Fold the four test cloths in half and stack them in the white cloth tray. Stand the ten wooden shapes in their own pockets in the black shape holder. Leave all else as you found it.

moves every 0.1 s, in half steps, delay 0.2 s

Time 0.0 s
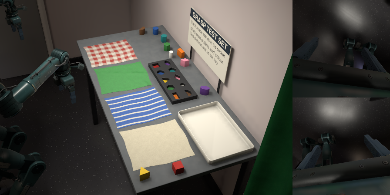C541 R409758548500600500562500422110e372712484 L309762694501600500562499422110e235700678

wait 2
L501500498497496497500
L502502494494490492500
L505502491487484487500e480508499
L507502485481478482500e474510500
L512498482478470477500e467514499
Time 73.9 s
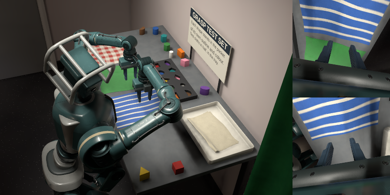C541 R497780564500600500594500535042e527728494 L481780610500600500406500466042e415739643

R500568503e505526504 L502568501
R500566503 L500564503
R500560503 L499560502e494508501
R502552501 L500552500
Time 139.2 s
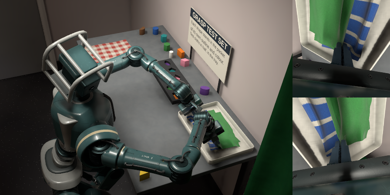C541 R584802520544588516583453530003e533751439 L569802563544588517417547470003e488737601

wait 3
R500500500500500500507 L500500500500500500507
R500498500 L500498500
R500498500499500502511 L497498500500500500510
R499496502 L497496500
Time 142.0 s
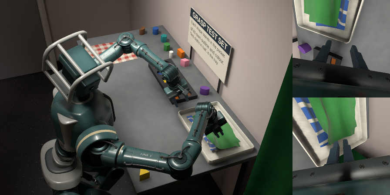C541 R587786519546587517582451530011e533744439 L543781568531595511411532468049e475724616

R535502508 L418488534496500515504
R538506508500500497500 L415490537496500515500
R538508508500500497497 L415490537496500515500
R538508508 L415492537494500513500
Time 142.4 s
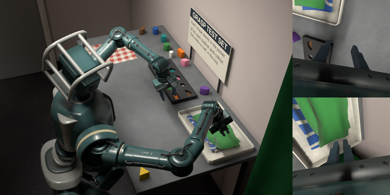C541 R594786521547587517581450530011e534744444 L526778574521597508408522467053e464723626

R539508509503500497500 L415492537494500513504e433502541
R538506511 L415492537496500515500
R538508508501500498494 L415494537496500515500
R538506508500500497500 L417494535496500515500
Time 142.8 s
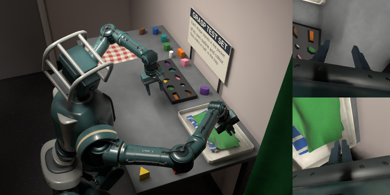C541 R602787523548586518581449529006e535746449 L509776582512599504407513467057e450724635

R535508508 L420492535496498515500
R532506508 L431492531497500513500
R526504506501500498500 L443494525497500510503
R519504505 L459498518
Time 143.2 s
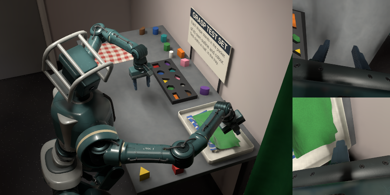C541 R609789525549585518580448530000e536747455 L493775589503600501406503466057e437727640

R512502502 L473498511499500504500
R507502501 L486498507
hold
hold
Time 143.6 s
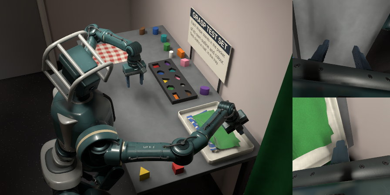C541 R612789526549585518580447529000e536747458 L486774592500600500406500466060e431730642

hold
B500501500
B500505500
B500510500
B500517500
B500522500
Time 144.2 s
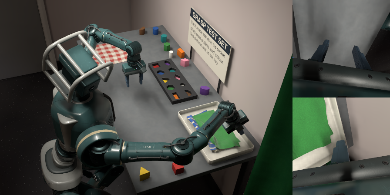C541 R612789527549585518580447529000e535748460 L486774593500600500406500466060e431729644

B501526500
B501530500
B501534500
B500536500
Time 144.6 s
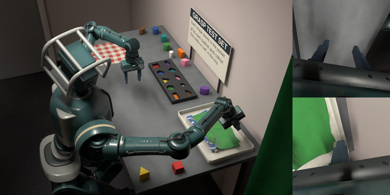C541 R609789536549585518580447529000e532748469 L483774602500600500406500466060e427729654

B500537500
B500538500
B501537500
B501536500
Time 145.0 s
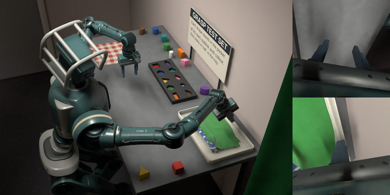C541 R604789550549585518580447529000e527748484 L478774616500600500406500466060e422729668

R500500500 B501534500
B500532500
L498500499 B500528500
B500523500
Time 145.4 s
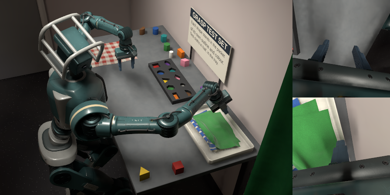C541 R599789564549585518580447529000e522747498 L473774630500600500406500466060e418730682

B501518500
B501512500
B500507500
hold
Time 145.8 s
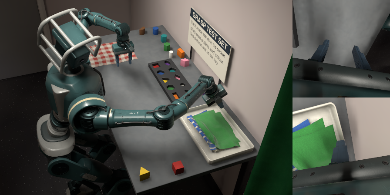C541 R596789573549585518580447529000e520747505 L470774638500600500406500466060e415730690

hold
hold
hold
hold
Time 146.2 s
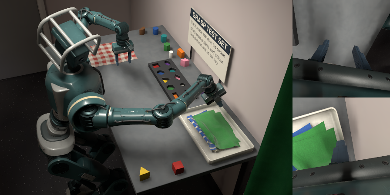C541 R596789573549585518580447529000e519747506 L470774639500600500406500466060e415730690

R503506503
R505512507
R507520511
R509524515500500497500
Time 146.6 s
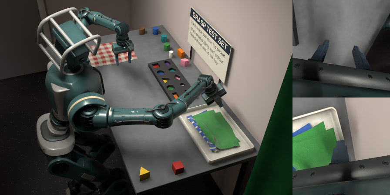C541 R596790574549585518580447529000e519748507 L470774639500600500406500466060e415730690

R511528515
R511532515
R510532513501500498500
R508528512
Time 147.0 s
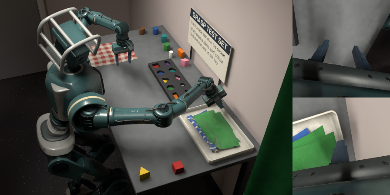C541 R598795577550585518579447529000e519750510 L470774639500600500406500466060e415730690

R506526508
R503526505
R502524501
R499522502
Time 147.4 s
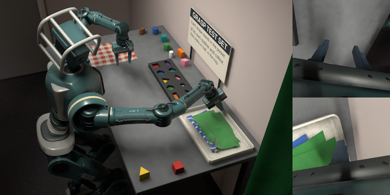C541 R600802579551584519579446529000e519754514 L470774639500600500406500466060e415730690

R500518500
R502516501
hold
hold
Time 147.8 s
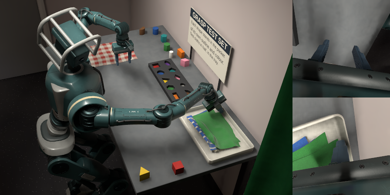C541 R600806579551584519579446529000e519756514 L470774639500600500406500466060e415730690

R500502500
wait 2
R500502500
R500504500
hold
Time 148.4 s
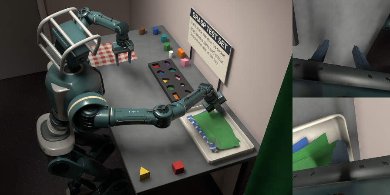C541 R600806579551584519579446529000e519756515 L470774639500600500406500466060e415730690

R500504500
hold
R500506500
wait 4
R496504502
R493504505
R492506506
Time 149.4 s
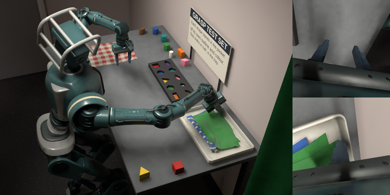C541 R600807579551584519579446529000e519757514 L469774639500600500406500466060e415730690

R492506506
R491504508
R491506508
R491506508
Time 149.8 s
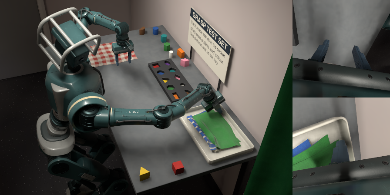C541 R598807581551584519579445529000e519757514 L469774639500600500406500466060e415730690

R491506508500500500500
R491506508
R491506508
R491506508
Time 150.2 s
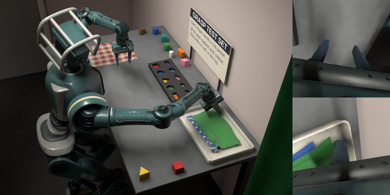C541 R597807582552583519578445529000e519757514 L469774639500600500406500466060e415730690

R492506509
R492506509
R491506508
hold
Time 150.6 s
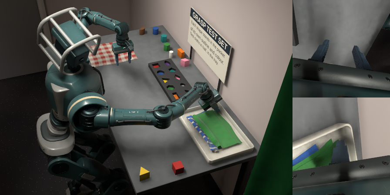C541 R595807583552583519578445529000e519757514 L469774639500600500406500466060e415730690

hold
hold
R499492502
R497484500
R497470500500500503500
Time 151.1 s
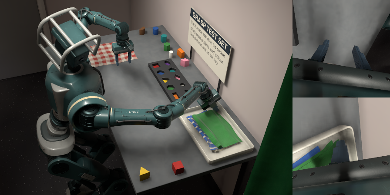C541 R594807584552583519578445529000e519756514 L469774639500600500406500466060e415730690

R496462499
R496456499499500502500
R493458499497500503510
R483452502498500506506
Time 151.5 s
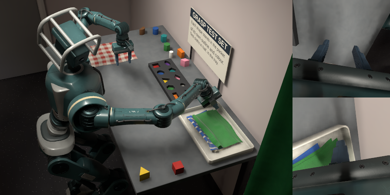C541 R594800584550584519579446529000e519753513 L470774639500600500406500466060e415730690

R469448506498500509509
R446452510498500512500
R423456515496500515517
R408460517493500518500e498468490
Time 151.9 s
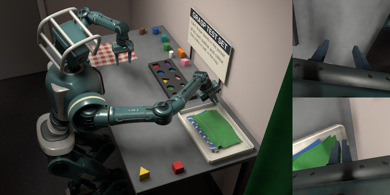C541 R590792584548586517581449530002e519749513 L470774639500600500406500466060e415730690

R404462519493500521508e497468497
R401466517493500521500e497472497
R398470517495500519506
R396474516493500518500
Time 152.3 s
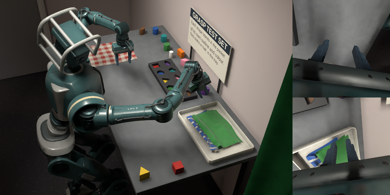C541 R570782587536592513587462531027e519742511 L470774639500600500406500466060e415730690

R396480516494500516505
R396486516494500516500
R392492515494500516505
R392494515496498515500e498490512
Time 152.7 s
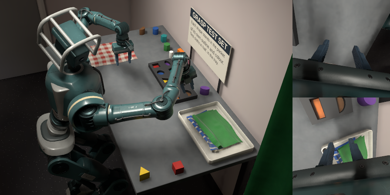C541 R552778589527596510590471533038e519740511 L470774639500600500406500466060e415729690

R393496513496498515504e498492512
R392496512496500515500e498492519
R393496513496500515505
R393496513494500513500
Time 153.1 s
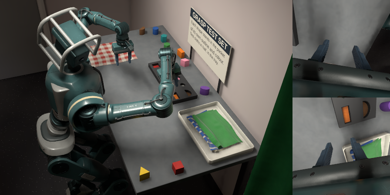C541 R527776591516598506592483534047e518738514 L470774639500600500406500466060e415729690

R393496513496500515504e496492530
R397496511496500515500e492474525
R403496511497500513503e490470528
R417496509497500510500
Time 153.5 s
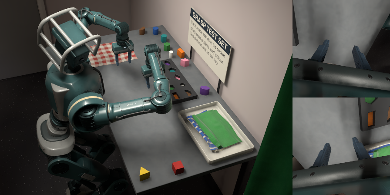C541 R505775593507600503594492534056e517735519 L470774639500600500406500466060e415729690

R431498508498500509500
R452498505498500506500
R466498503498500506500
R483498502
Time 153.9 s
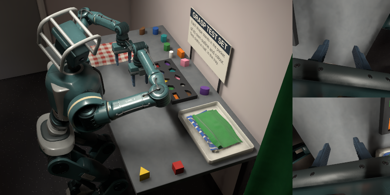C541 R489775594501600500594499534059e516733524 L470774639500600500406500466060e415730690

hold
hold
hold
hold
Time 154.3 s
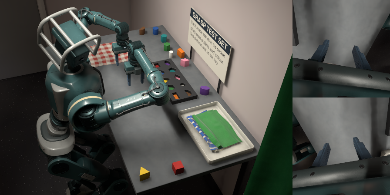C541 R486775595499600500594501534059e516733525 L470774639500600500406500466060e415729690

B500503500
B500506500
B500510500
B500513500
B500516500
B500518501
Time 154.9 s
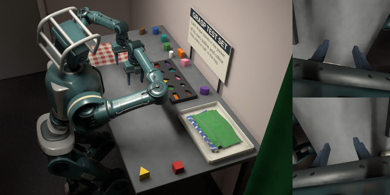C541 R485775597499600500594501534059e514733529 L469774642500600500406500466060e413729693

B500521501
B500524500
B499527500
B499530501
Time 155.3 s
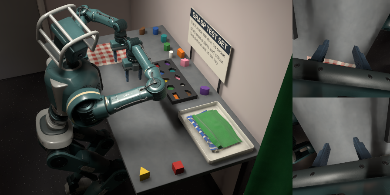C541 R483775603499600500594501534059e513733534 L466774648500600500406500466060e411729699

B500532501
B500534500
B500535500
B500537501
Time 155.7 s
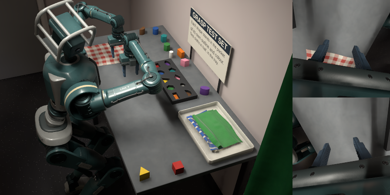C541 R478775617499600500594501534059e507733549 L461774661500600500406500466060e406729714

B500538501
B499540501
B499540501
R500500500 B500541501
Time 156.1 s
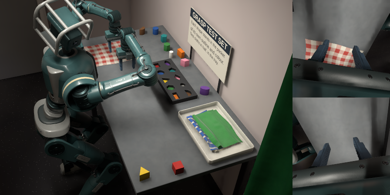C541 R472775631499600500594501535059e501733564 L456774676500600500406500466060e400730728

B500541500
B500542500
B499542501
B499541501
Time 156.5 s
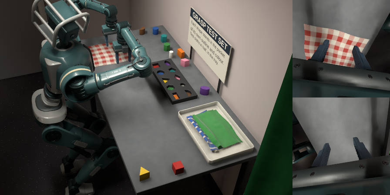C541 R466775647499600500594501535059e495733580 L449774692500600500406500466060e393730744

B500540501
B500539501
B500538501
B500536500
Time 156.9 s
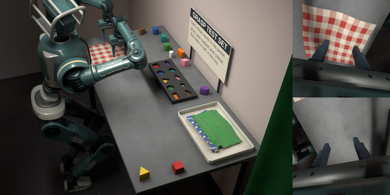C541 R460775663499600500594501535059e489733596 L443774708500600500406500465060e387730760

B500535500
B499533501
B499531501
B500529500
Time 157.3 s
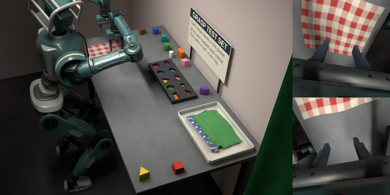C541 R454775677499600500594501535059e484733610 L438774722500600500406500465060e381730774

B500526500
B500524500
B500521501
B500518501
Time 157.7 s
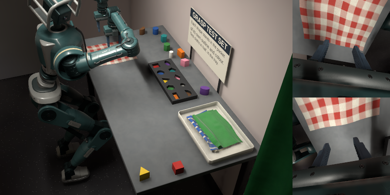C541 R450775689499600500594501535059e480733621 L433774733500600500406500465060e377730784

B500515500
B500512500
B500508500
B500505500
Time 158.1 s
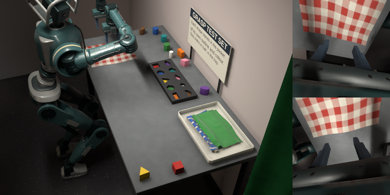C541 R447775695499600500594501535059e478733627 L431774740500600500406500465060e375730790

hold
hold
hold
R500510500 L503510500
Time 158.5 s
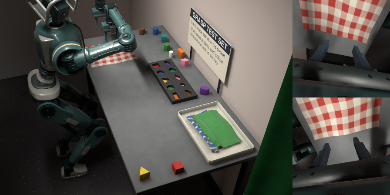C541 R447775697499600500594501535059e477733628 L430774742500600500406500465060e374730792

R501524498 L504524501
R503544500 L507544501
R504558498501502498500 L508558499
R504568498500502497500 L510568500
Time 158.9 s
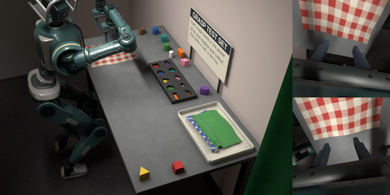C541 R447778697499600500594501535059e478736628 L431777742500600500406500465060e375731792

R503568497 L512570502
R501564498500500497500 L509566502501502498500
R501560498 L507560501e510516500
R503554500 L506552499e506512502
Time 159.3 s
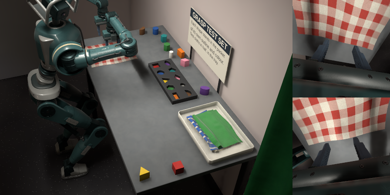C541 R448792697500600500594500535059e479743627 L433791742500600500406500465060e377737793

R503548500 L504548501e508512499
R501542498501502498500 L502542501
R500538500 L500536500
R500534497500500500500 L500532500
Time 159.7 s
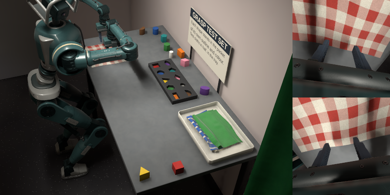C541 R448802697501600500594499535059e480748627 L434802742500600500406500466060e379739793

R500528500 L500528500
R500516500 L500516500
hold
hold
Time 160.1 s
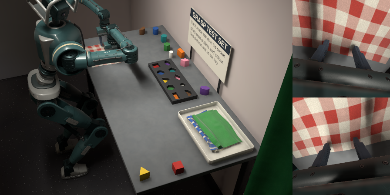C541 R448809697501600501594499534059e480751627 L434809742500600500406500466060e380741793

hold
R500502500 L500502500
R500506500 L500506500
R500510500 L500508500
R500510500 L500508500
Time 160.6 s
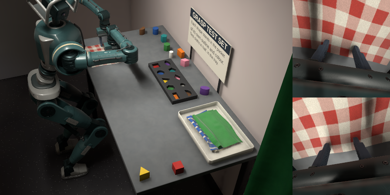C541 R448809697501600501594499534059e480752627 L434809742500600500406501466060e380742793

R500512500 L500510500
R500510500
L500508500
hold
R500508500
hold
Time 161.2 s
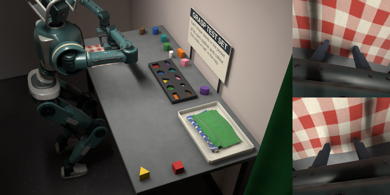C541 R448810697501600501594499534059e480752627 L434810742500600501406501466060e380742793

hold
L500506500
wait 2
R500508500500500500490 L500506500498500499490
R500508500500500500490 L500508500498500499490
R500508500500500500490 L500508500500500500490
R501508498500500500490 L502508501500500500490
R501508498500500500490 L502508501500500500490
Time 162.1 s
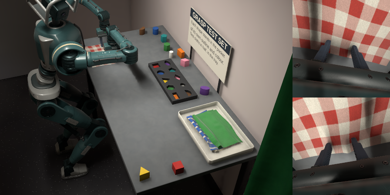C541 R448810696501600501594498534050e480752627 L434810742501600500406501466051e380742793

R503508500500500500490 L502508501500500500490
R503508500500500500490 L502508501500500500490
R503508500500500500490 L502506501500500500490
R500508500500500500490 L502508501500500500490
